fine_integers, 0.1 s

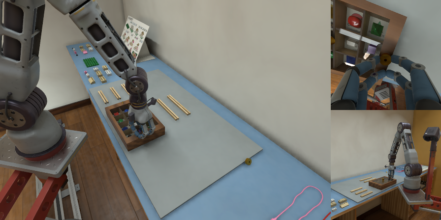R 431 -372 839, 0 1 -100, -45 -89 -1, 20, tips 18 -18 147, 18 18 146, -18 6 143, -18 -7 143. Base. Camera -75 -573 1402, 76 15 -63, 19 -98 0
43060,-37167,83935,-30451,7296,79,1972,1780,-1806,14696,1842,1766,14608,-1842,624,14258,-1842,-679,14250,0,0,0

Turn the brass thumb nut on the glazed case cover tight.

43644,-36531,83949,-27630,14830,32,507,1806,-571,14209,1842,254,14034,-1842,290,14111,-1842,-417,14144,-7,-2,-1
